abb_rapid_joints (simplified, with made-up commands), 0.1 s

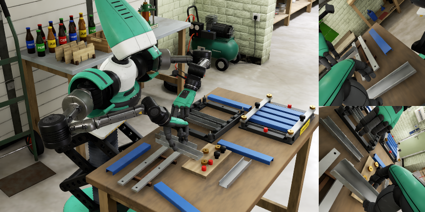R joints 105 82 -81 130 103 -57 -37, 455 -191 109, 29 -6 -96, 21 98 1, 30, tips 15 24 124, 23 70 125, 6 70 125, -10 42 56, -22 42 51. L joints 96 47 -73 125 104 -67 -26, 374 7 98, 5 -1 -100, 20 98 0, 44, tips 15 -17 124, 24 -76 125, 6 -77 125, -10 -40 66, -21 -39 59. Torso joints 145. Base. Camera 987 -1389 940, -41 79 -45, 89 45 0
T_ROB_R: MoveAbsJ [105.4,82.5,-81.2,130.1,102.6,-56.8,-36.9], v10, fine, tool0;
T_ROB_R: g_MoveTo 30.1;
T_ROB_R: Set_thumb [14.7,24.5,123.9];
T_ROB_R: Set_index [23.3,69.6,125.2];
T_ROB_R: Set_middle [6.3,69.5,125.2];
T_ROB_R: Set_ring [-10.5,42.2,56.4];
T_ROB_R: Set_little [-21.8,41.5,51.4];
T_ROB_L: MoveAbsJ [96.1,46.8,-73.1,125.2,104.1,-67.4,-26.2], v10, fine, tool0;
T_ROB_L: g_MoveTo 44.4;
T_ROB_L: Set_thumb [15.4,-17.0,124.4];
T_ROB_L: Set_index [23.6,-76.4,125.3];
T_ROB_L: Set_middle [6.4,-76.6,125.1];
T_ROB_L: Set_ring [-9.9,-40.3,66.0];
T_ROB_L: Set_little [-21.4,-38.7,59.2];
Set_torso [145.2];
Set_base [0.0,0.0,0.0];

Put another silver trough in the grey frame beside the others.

T_ROB_R: MoveAbsJ [105.5,82.3,-81.2,130.0,102.7,-56.9,-36.9], v20, fine, tool0;
T_ROB_R: g_MoveTo 15.3;
T_ROB_R: Set_thumb [17.7,52.8,114.3];
T_ROB_R: Set_index [21.7,54.9,121.2];
T_ROB_R: Set_middle [5.7,55.0,120.0];
T_ROB_R: Set_ring [-10.7,42.5,56.0];
T_ROB_R: Set_little [-21.0,40.7,52.3];
T_ROB_L: MoveAbsJ [94.0,41.9,-76.5,123.3,99.9,-64.9,-23.6], v300, fine, tool0;
T_ROB_L: g_MoveTo 44.3;
T_ROB_L: Set_thumb [15.4,-16.9,124.4];
T_ROB_L: Set_index [23.6,-76.5,125.3];
T_ROB_L: Set_middle [6.5,-76.6,125.0];
T_ROB_L: Set_ring [-9.9,-40.3,65.5];
T_ROB_L: Set_little [-21.1,-38.6,59.1];
Set_base [0.1,0.0,0.0];
